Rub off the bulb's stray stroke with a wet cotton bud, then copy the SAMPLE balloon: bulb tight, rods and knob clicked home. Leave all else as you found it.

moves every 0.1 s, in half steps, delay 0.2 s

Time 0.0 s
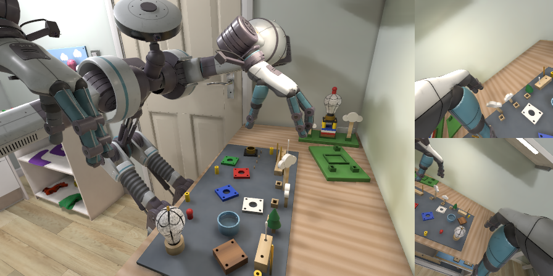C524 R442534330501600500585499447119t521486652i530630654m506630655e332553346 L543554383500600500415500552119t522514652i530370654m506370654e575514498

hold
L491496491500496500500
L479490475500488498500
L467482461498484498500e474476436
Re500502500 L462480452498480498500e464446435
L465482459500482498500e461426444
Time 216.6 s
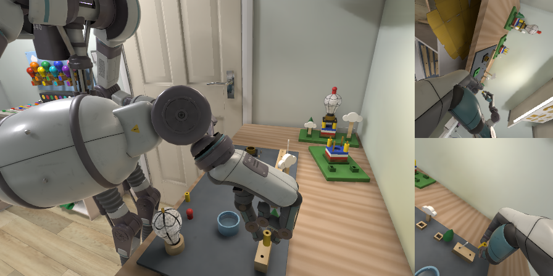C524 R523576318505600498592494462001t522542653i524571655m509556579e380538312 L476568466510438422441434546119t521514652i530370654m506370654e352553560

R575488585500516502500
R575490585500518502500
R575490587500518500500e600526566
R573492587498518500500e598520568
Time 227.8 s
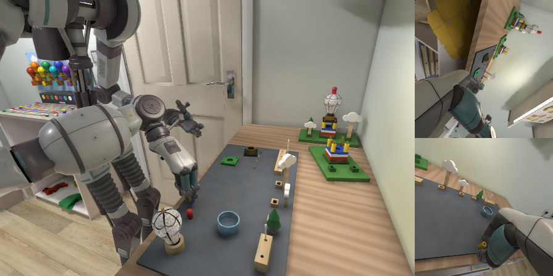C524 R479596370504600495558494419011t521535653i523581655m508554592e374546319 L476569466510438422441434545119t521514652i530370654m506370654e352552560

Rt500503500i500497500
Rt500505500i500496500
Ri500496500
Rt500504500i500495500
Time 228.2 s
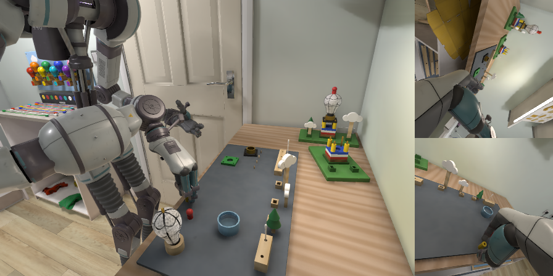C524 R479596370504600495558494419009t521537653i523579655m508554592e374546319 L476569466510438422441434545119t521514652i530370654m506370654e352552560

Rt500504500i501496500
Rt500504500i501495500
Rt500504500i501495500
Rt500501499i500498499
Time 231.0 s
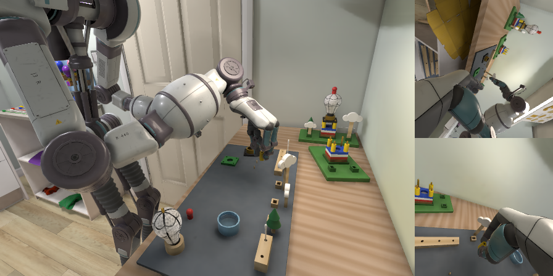C524 R538577390503600496556495417001t522543653i525573655m509556579e430553346 L476568466510438422441434546119t521514652i530370654m506370654e352552560

R602480534500502498500e581472555
R602484534e579468557
R602484534e575464559
R602482534e573458560
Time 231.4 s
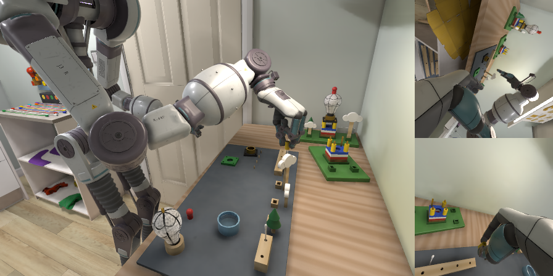C524 R560573397502600496555495417001t522543653i525573655m509556579e448548358 L476569466510438422441434545119t521514652i530370654m506370654e352552560

R600482534e570454562
R600484534e570450566
R602484534500502498500e569444568
R602484534e569438572
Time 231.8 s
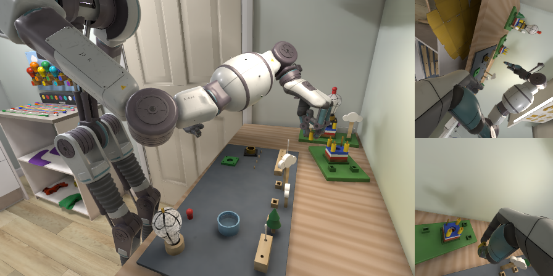C524 R581569404502600496555495417001t522543653i525573655m509556579e464539371 L476569466510438422441434546119t521514652i530370654m506370654e352552560

R602486536e569422568
R591490531e563412555
R572504522e548422545
R545522512e530450530
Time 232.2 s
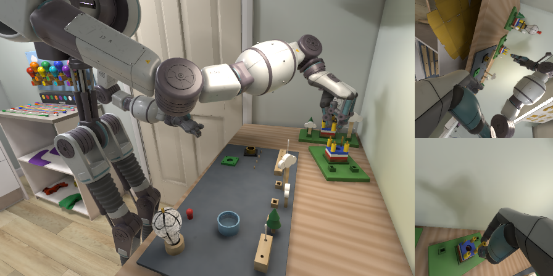C524 R602566412501600496555496416001t522543653i525573655m509556579e480525386 L476568466510438422441434546119t521514652i530370654m506370654e352552560

R522534505e515476510
R506528497e505492495
Re499500492
hold
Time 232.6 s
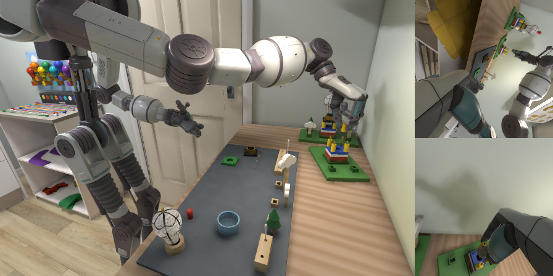C524 R610570414502600495555495416001t522543653i525573655m509556579e487512394 L476569466510438422441433546119t521514652i530370654m506370654e352552560

hold
hold
R500502500
hold
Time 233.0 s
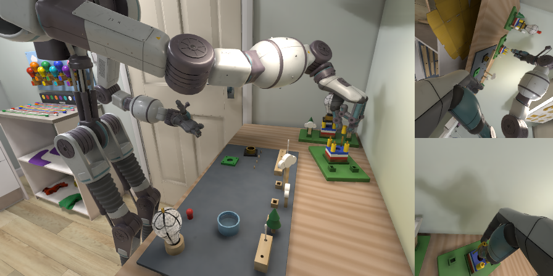C524 R610571414503600496555495416001t522543653i525573655m509556579e487512393 L476569466510438422441434545119t521514652i530370654m506370654e352552560

hold
R500502500500502498500
R498506500499502496500e497502490
R496512499497500494500e498502484
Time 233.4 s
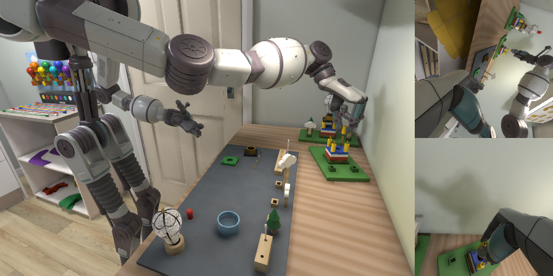C524 R610571414503600496555495416001t522543653i525573655m509556579e487512393 L476569466510438422441434545119t521514652i530370654m506370654e352552560

R496512497e498500486
R498510502e501496494
R500512502t502506498i500494498e503494496
R500514500e505494497
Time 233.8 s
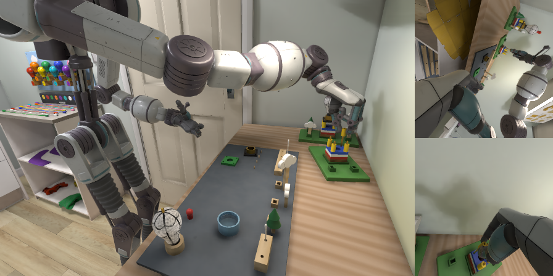C524 R610573414506600494554492416001t522543653i525573655m509556578e487513390 L476568466510438422441434545119t521514652i530370654m506370654e352552560

R500512500e503492496
R500508500e502490498
R500510500e502492498
R500514500e504494499
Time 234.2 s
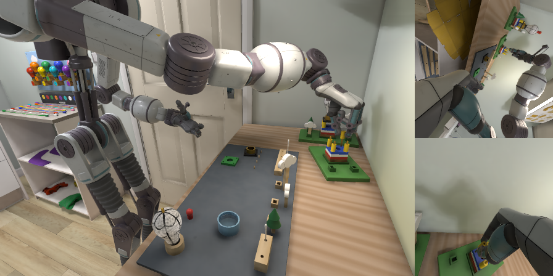C524 R610576414506600494554492416000t523543653i524573655m509556578e488511390 L476568466510438422441434545119t521514652i530370654m506370654e352552560

R500514500e504494499
R500510500e502492498
R500510500e502492500
R498512500e502494500
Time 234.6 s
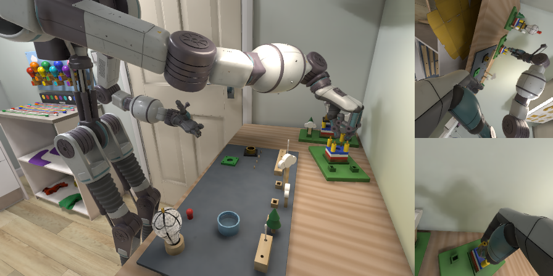C524 R610578414506600494554492416000t523544653i524572655m509556578e488510390 L476569466510438422441434545119t521514652i530370654m506370654e352552560

R500512500e504494501
R500510498e504492501
R500512500t499505499i501494498e504492503
R500512500e504494503
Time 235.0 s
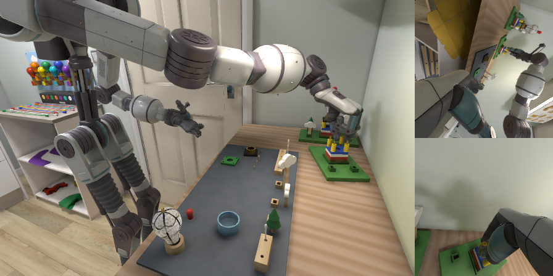C524 R610580414506600494554492416000t523544653i524572655m509556578e489508390 L476569466510438422441434545119t521514652i530370654m506370654e352552560

R500514500e504494503
R498510500e502496502
R500502500e502496500
hold
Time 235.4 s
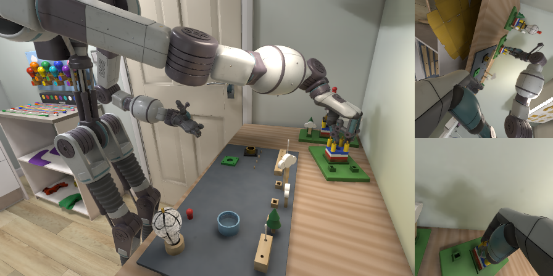C524 R610583414506600494554492416000t522543653i524572654m509556579e489507390 L476569466510438422441433545119t521514652i530370654m506370654e352552560

hold
hold
Rt500503499i500497499
Rt501500500i500499500
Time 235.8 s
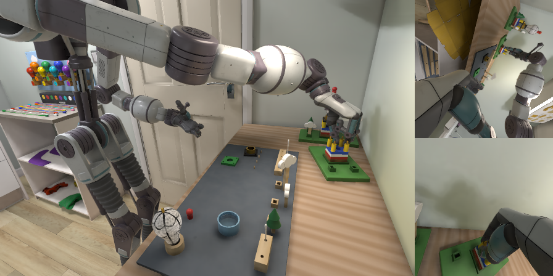C524 R610583414506600495554492416000t522543653i524572654m509556578e490506390 L476569466510438422441434545119t521514652i530370654m506370654e352552560

Rt500499500i500501500
Rt500499500
Rt500499500i500501500
Rt500499500i500501500
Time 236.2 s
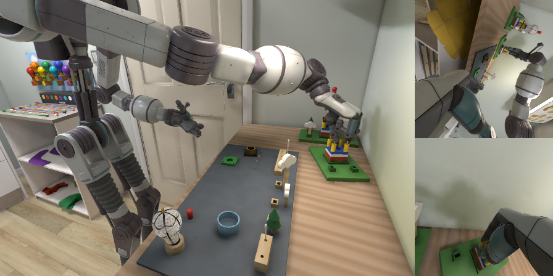C524 R610583414506600495554492416002t522542653i524573655m509556578e490506390 L476569466510438422441434545119t521514652i530370654m506370654e352552560

Rt500495500i499505500m500500501
Rt500491500i499509500m500500502
Rt500489500i499512500m500499509
Rt500488500i499512500m500499506
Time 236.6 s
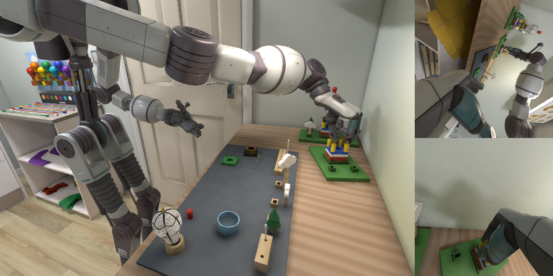C524 R610583414506600495554492416006t522539653i524577655m509556579e490506390 L476568466510438422441434545119t521514652i530370654m506370654e352552560

Rt500490500i499510500m500499508
Ri499506500m500500506
Rm500500506
hold
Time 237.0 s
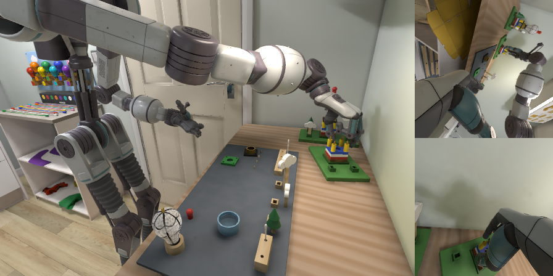C524 R610583414506600495554492416026t522526653i522591655m509554588e490506390 L476568466510438422441434545119t521514652i530370654m506370654e352552560

Rm500500502
hold
hold
hold
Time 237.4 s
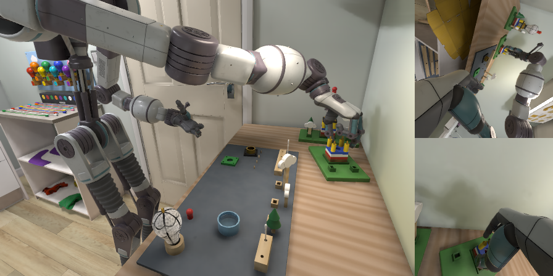C524 R610583414506600495554492416029t522524653i522592655m509554593e490506390 L476569466510438422441434545119t521514652i530370654m506370654e352552560

hold
hold
hold
hold
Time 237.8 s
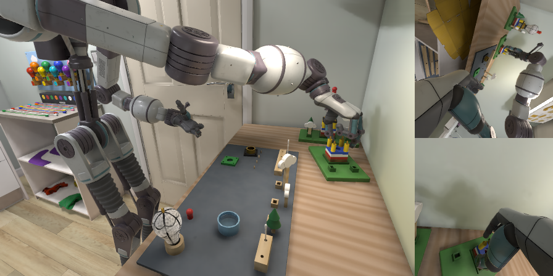C524 R610583414506600495554492416029t522524653i522592655m509554593e490506390 L476569466510438422441434545119t521514652i530370654m506370654e352552560

R500488500
R500466500
R488448502
R464444509500496500500
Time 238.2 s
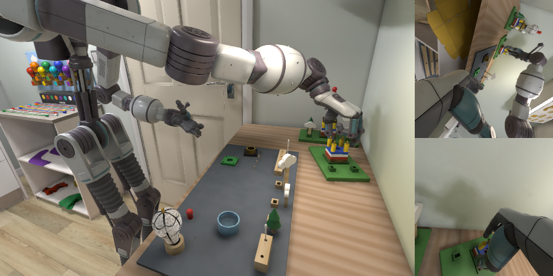C524 R610582414506600495554492416029t522524653i522592655m509554593e490506390 L476569466510438422441433545119t521514652i530370654m506370654e352552560

R437458518500490502500
R414476523501484504500e476510410
R401494527501484504500e469516415
R397504528501484504500e468522427
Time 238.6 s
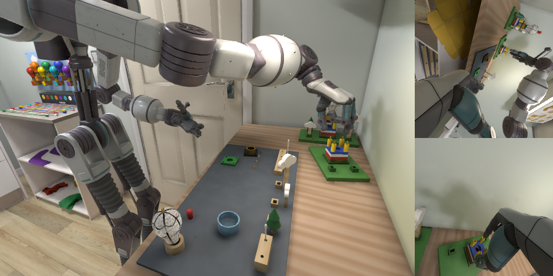C524 R601571417507600495558492419029t522524653i522592655m509554593e488505378 L476569466510438422441434545119t521514652i530370654m506370654e352552560

R397508530501482504500e466524437
R397512530501482506500e467522445
R397514530501484506500e468520451
R399514531501484504500e469520457
